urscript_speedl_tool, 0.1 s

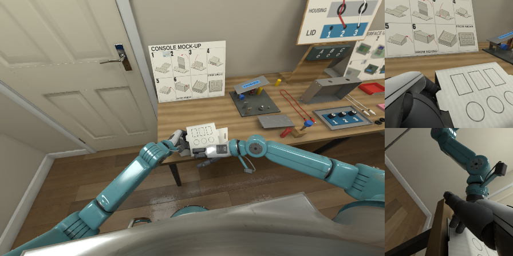R 56 542 240, -36 90 24, -93 -35 -8, 0, tips 64 96 80, 23 80 105, 5 86 111. L -6 538 306, 68 73 10, 15 -1 -99, 18, tips 18 -24 124, 17 -71 125, 6 -44 73. Base. Head -10 54. Camera 1373, 0 81 59, 100 0 0

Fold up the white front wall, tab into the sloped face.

speedl(in_tool([0.000, 0.000, 0.000, 0.00, 0.00, 0.00]), a=5) # right
rq_move(255) # right
set_thumb([0.000, 0.000, 0.000]) # right
set_index([0.000, 0.000, 0.000]) # right
set_middle([0.003, -0.020, 0.000]) # right
speedl(in_tool([0.000, 0.000, 0.000, 0.00, 0.00, 0.00]), a=5) # left
rq_move(194) # left
set_thumb([0.000, 0.000, 0.000]) # left
set_index([0.000, 0.000, 0.000]) # left
set_middle([0.000, 0.000, 0.000]) # left
set_base([0.000, 0.000, 0.00])
set_head([0.00, 0.00])
